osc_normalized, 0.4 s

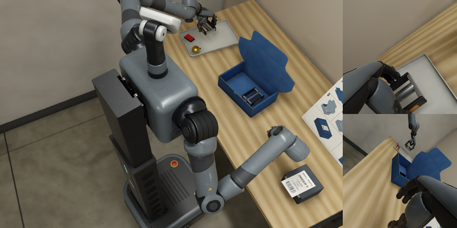R 392 -321 951, 16 3 -99, 36 93 9, 50, tips 17 14 124, 27 80 125, 6 80 125, -16 80 121. L 610 446 902, -1 -2 -100, -100 4 1, 66, tips 16 -5 124, 27 -88 125, 6 -88 124, -13 -42 57. Base. Camera -283 -660 2219, 27 47 -84, 83 -55 -5

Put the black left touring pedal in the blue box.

[0.000, 0.000, 0.000, 0.000, 0.000, 0.000, -0.05, 0.000, 0.000, 0.000, 0.000, 0.000, 0.000, 0.000, 0.000, 0.000, 0.000, 0.000, 0.000, -0.020, -0.096, 0.019, -0.001, 0.001, -0.111, -0.08, 0.010, 0.001, -0.001, 0.000, 0.000, 0.000, 0.000, 0.000, 0.000, -0.001, -0.011, -0.003, 0.000, 0.000, 0.000]
